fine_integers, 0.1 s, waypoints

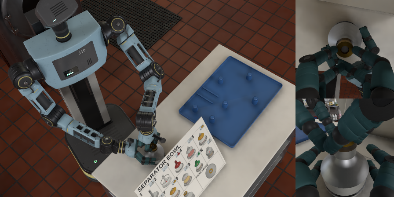R 545 104 55, 61 77 -17, 78 -62 0, 84, tips 19 -50 131, 19 50 131, -19 52 131, -19 -53 131. L 527 96 107, 0 0 -100, 40 -92 0, 25, tips 19 21 130, 19 -20 130, -19 -5 126, -19 5 126. Base. Camera 1246 -214 1627, -51 24 -83, 54 84 -9
54461,10381,5521,-18494,-8924,-15567,8385,1867,-4999,13098,1857,5006,13113,-1857,5175,13090,-1857,-5262,13091,52725,9606,10749,-30737,-6411,74,2480,1870,2060,12974,1857,-2039,13049,-1857,-514,12578,-1857,532,12571,0,0,0

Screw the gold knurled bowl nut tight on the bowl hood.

54428,10362,5504,-18510,-8943,-15559,8496,1867,-4981,13102,1857,5051,13131,-1857,811,12571,-1857,-733,12577,52666,9883,10749,-31195,-3434,-48,956,1870,260,12274,1857,960,11649,-1857,786,11878,-1857,-768,11871,5,-22,2
